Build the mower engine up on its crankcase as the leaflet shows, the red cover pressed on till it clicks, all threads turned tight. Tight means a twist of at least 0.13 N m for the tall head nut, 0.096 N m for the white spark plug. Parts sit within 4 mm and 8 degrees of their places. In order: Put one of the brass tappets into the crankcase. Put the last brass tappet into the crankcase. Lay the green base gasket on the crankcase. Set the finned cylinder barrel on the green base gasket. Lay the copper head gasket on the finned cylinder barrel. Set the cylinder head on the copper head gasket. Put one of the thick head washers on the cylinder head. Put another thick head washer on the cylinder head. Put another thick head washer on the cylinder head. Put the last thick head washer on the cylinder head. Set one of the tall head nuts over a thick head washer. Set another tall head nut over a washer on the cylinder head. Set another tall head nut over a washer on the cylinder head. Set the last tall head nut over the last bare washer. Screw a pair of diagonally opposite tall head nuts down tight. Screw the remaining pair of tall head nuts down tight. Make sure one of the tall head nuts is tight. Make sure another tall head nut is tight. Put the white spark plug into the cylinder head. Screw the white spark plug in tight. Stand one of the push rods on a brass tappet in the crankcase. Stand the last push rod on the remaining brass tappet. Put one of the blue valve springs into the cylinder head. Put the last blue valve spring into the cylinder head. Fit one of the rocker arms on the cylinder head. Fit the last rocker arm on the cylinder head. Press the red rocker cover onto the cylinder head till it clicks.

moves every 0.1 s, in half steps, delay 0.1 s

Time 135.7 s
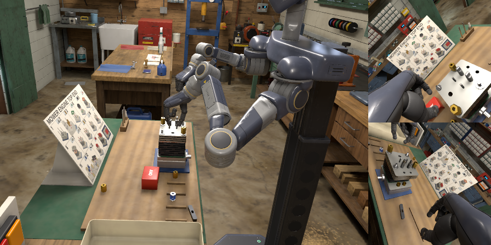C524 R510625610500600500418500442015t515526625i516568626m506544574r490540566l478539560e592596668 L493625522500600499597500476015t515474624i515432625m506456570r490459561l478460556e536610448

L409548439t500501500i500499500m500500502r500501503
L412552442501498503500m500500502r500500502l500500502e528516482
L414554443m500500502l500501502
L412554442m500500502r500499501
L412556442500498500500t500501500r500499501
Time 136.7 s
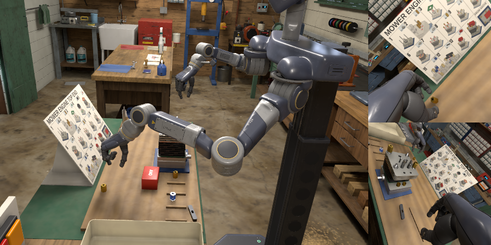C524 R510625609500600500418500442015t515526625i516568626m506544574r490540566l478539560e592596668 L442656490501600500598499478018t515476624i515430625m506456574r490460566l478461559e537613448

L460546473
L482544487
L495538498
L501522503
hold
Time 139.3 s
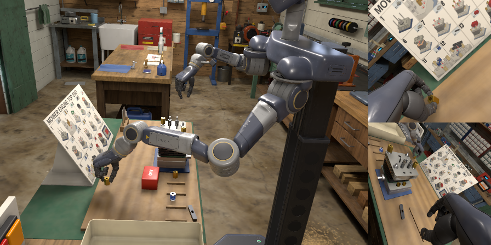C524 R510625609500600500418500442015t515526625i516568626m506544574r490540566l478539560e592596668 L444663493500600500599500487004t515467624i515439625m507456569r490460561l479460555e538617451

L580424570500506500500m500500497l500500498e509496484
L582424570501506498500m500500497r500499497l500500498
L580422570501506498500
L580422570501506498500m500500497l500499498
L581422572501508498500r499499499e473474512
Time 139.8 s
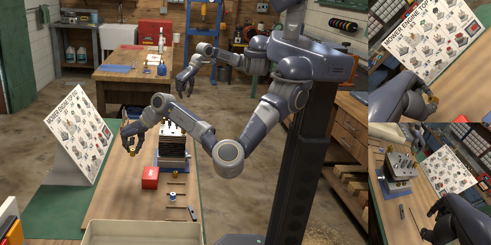C524 R510625609500600500418500442015t515526625i516568626m506544574r490540566l478539560e592596668 L466642512499600500598501482004t515467624i515439625m507456565r490459557l479460552e539615449

L581424572499508497500e464466516
L577426568499506497500
L570434563501506498500m500499499r500499499l500499499
L554456546
L535478529500502500500
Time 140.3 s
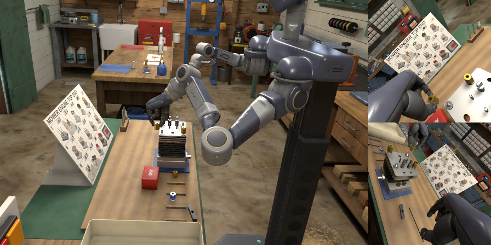C524 R510625610500600500418500442015t515526625i516568626m506544574r490540566l478539560e592596668 L486624530500600500597500476005t515467624i515439625m507455563r490458556l478458551e530608455

L518492513500502500500
hold
hold
hold
hold
L503504499
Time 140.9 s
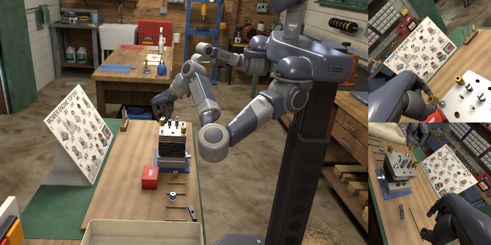C524 R510625609500600500418500442015t515526625i516568626m506544574r490540566l478539560e592596668 L487624531500600500597500476005t515467624i515439625m507455563r490458556l478458550e529608456

L504508500
L505510498
L503510497
L503510497499500502500
L503508497
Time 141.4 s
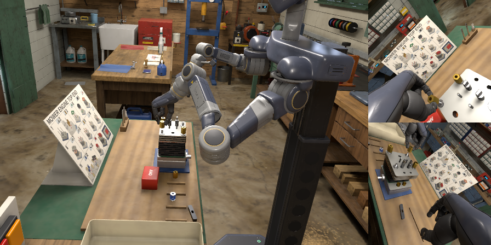C524 R510625609500600500418500442015t515526625i516568626m506544574r490540566l478539560e592596668 L487627531499600500597500476005t515467624i515439625m507455563r490458556l478458550e530610456

L503508497
L503510499
L503512499e504500495
L503510499
L503508497
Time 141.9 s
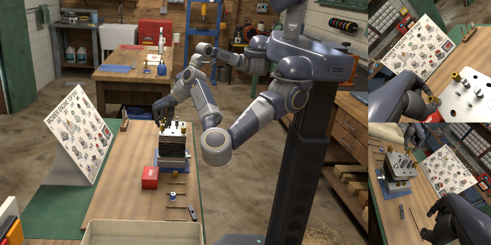C524 R510625609500600500418500442015t515526625i516568626m506544574r490540566l478539560e592596668 L487630531499600499597501476005t515467624i515439625m507455563r490458556l478458550e531611455

L503510497
L501508498
L503504499
L503502499
hold
hold
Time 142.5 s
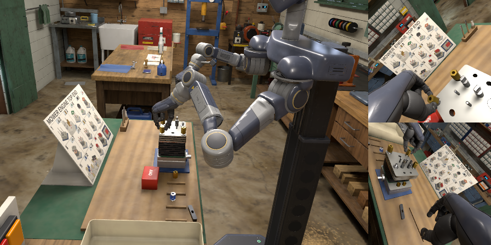C524 R510625609500600500418500442015t515526625i516568626m506544574r490540566l478539560e592596668 L488631531499600499597501476006t515467624i516438625m507455563r490458556l478458550e532612455

L503500499t502491497i502509497
Lt500498499i500502499
Lt500501500i500499500
L503494499t500502500i500498500
L503474497t500503500i500497500
L505454494500504500500t500501500i499500500
L518458480500520500500t500505500i500497500m500501502r500501502l500501501
L534476465500538500500t500505500i500497500m500503504r500501504l500501503
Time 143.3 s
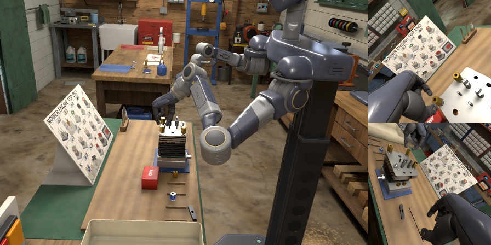C524 R510625610500600500418500442015t515526625i516568626m506544574r490540566l478539560e592596668 L490624528499600499594501465012t515472624i515434625m507456564r490458557l478459551e532609453

L542502451501550498500m500501507l501502506
L544530447501552498500i500498500m499500506r500501506l500501504e578538441
L537566458501542498500m499500503l500500502e586552456
L529596471501530498500t501502500i500499500m500500502r500501505l500500502e590564475
L521610479500524500500i500499500m500500502r500500502e590564491
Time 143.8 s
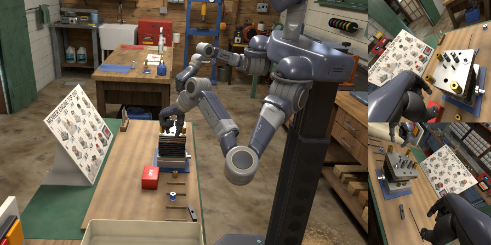C524 R510625609500600500418500442015t515526625i516568626m506544574r490540566l478539560e592596668 L499637518500600500575500434016t515475624i515431625m506457570r490460564l478460556e553621440

L516610483500520500500t500502500m500500502r500500502e581556500
L516598485500516500500m500500502l501500502e568544505
L512582488500512500500i500499500m500500502e555532505
L508562493e537520506
L504544495500502500500m500499501l500501501
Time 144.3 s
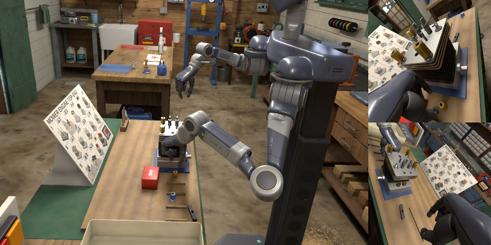C524 R510625609500600500418500442015t515526625i516568626m506544574r490540566l478539560e592596668 L502662515501600500566500425018t515477624i515429625m506457573r490460566l479460559e570632441

L503522497
L503506499
hold
hold
hold
L503512499
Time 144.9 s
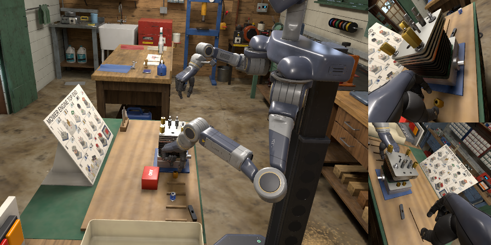C524 R510625609500600500418500442015t515526625i516568626m506544574r490540566l478539560e592596668 L502665515501600500565500424019t515477624i515429625m506456574r490460566l478461560e572633442

L503526499
L503530497
L502524496t500496500i500504500
L503516499
Lt500496500i500505500
